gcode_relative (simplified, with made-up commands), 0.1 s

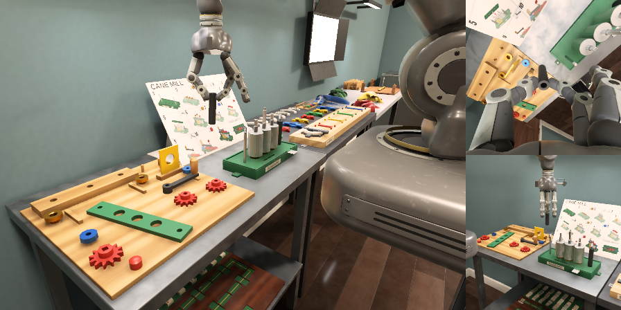R 601 -76 252, 1 0 -100, -76 -65 -1, 14, tips 0 -19 174, 30 95 176, 0 18 177, -30 96 176. Base. Camera 26 496 384, 61 -70 -37, -75 -66 0

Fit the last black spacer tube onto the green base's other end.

G91 G1 X-15.7 Y-17.0 Z4.6 A0.0 B0.0 C0.0 S0.0
